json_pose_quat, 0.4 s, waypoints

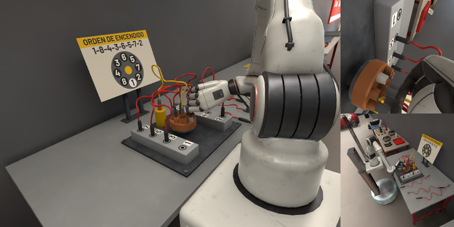R 495 -312 966, 90 -20 -38, 19 98 -8, 0, tips 27 53 154, 26 83 156, 9 64 89, -14 61 79, -32 59 72. Base. Camera 0 383 1328, 61 -67 -43, -76 -64 -7
{"arm": {"position": [0.495, -0.312, 0.966], "rotation": [0.550, 0.057, 0.829, -0.084], "gripper": 0.000, "thumb": [0.027, 0.053, 0.154], "index": [0.026, 0.083, 0.156], "middle": [0.009, 0.064, 0.089], "ring": [-0.014, 0.061, 0.079], "little": [-0.032, 0.059, 0.072]}, "base": [0.000, 0.000, 0.000]}

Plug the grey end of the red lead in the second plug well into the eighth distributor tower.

{"arm": {"position": [0.495, -0.312, 0.962], "rotation": [0.549, 0.057, 0.829, -0.084], "thumb": [0.028, 0.065, 0.148], "index": [0.028, 0.069, 0.148], "middle": [0.009, 0.064, 0.088], "ring": [-0.015, 0.061, 0.079], "little": [-0.031, 0.060, 0.071]}, "base": [-0.001, 0.000, 0.000]}
